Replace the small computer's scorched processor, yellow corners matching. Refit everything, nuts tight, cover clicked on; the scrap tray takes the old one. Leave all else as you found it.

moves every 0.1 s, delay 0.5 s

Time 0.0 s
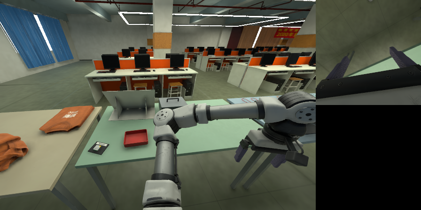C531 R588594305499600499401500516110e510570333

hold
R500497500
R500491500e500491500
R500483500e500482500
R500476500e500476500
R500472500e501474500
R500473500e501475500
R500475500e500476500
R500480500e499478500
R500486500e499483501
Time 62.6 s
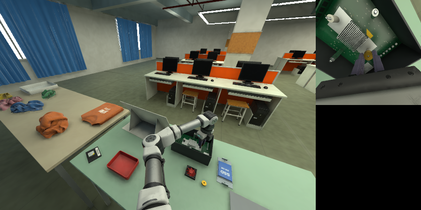C531 R575653370500600499580501560022e495605331

R500500500500563500500e498494501
R500499500500563500500
R500500500500563500500
R500500500500563500500
R500500501500563500500
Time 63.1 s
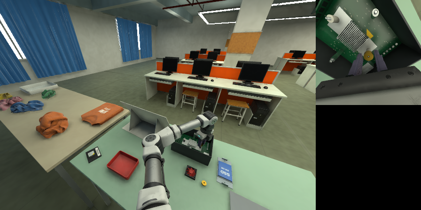C531 R575653370500600499586501551031e495604332

R500500500500563500500
R500499500500563500500e500496501
R500499500500563500500
R500500500500563501500
R500500500500563501500
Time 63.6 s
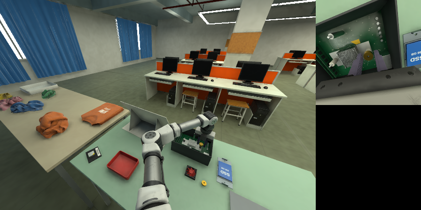C531 R575653370500600500577500436031e494600332

R500500500500563500500
R500500500499563500500e499497500
R500500500500563501500
R501500500500563501500
R500500500500563500500
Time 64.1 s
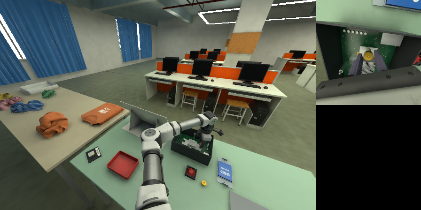C531 R575653370500600500475500403031e493596333

R500500500500563500500
R499500500500563500500e499500500
R500500500500561501469
R500500500500550501500
R500500500500536500500
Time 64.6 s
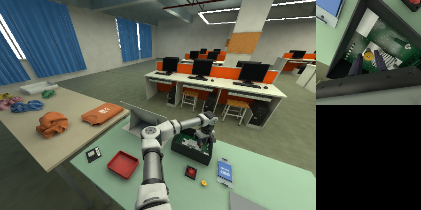C531 R575653370500600500402500480031e493593333

R500500500500519500500
R500500500500507500500
hold
hold
hold
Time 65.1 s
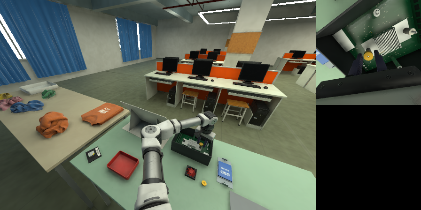C531 R575653370500600500435500576031e493592333

hold
R500500500500475500500
R500500500500450500500
R500500500500438500500
R500500500500437500500e499505499
R500500500500437499500
R500500500500437499500
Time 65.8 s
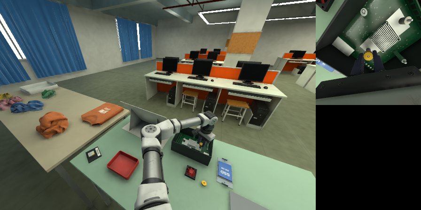C531 R575653370500600500448500586023e493592333

R500500500500437499500
R500500500500437499500e499507499
R500500500500437499500
R500500500500437500500
R500500500500437500500
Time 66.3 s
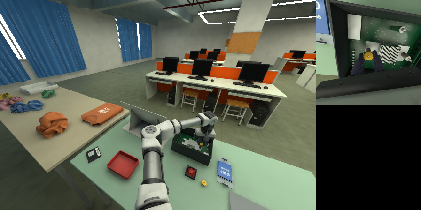C531 R575653370500600499401500513023e493593333

R500501500500437500500e501508499
R500501500500437500500
R500501500501437500500
R500501500501437500500
R500501500501437500500e500510498
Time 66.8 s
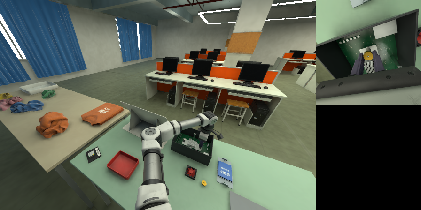C531 R575653370500600499455499411023e493595333

R500501500500437500500
R500501500500437500500
R500501500501437500500
R500501500501437500500
R500501500500437500500
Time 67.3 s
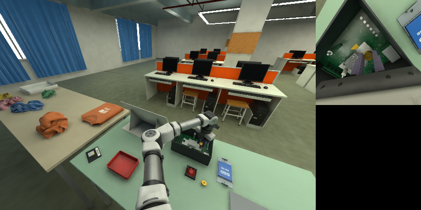C531 R575653370500600499561500421023e494598333

R500501500500439500510e502512497
R500501500500450500508
R500501500500468500500
R500501500500505500500
R500501500500540500500
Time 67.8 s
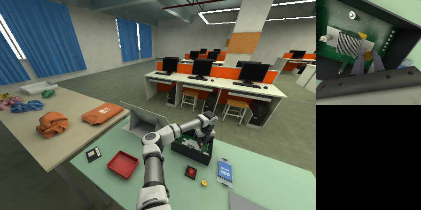C531 R575653370500600500598500520023e494603332

R500500500500559500500
R500499500500563500500
R500499500500563500500e497493501
R500499500500563500500
R500501500500563500500
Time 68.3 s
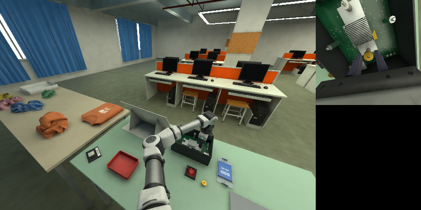C531 R575653370500600499567501575033e495606331

R500500500500563500500
R500500500500563500500
R500500500500563500500e500496501
R500500501500563500500
R500500500500563501500
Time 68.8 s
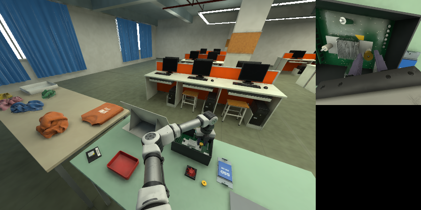C531 R575653370500600500599500487031e494601332

R500499500500563501500
R500500500500563500500
R500500501500563500500e501497501
R500500500500563501500
R500500499500563501500
